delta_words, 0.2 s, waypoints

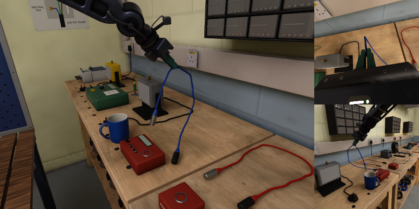R 52 139 736, 59 71 38, 54 0 -84, 5. Camera 1298, -2 37 93, 100 5 0

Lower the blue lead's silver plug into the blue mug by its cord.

R left 37 up 37 away 2 ccw 1 close 5
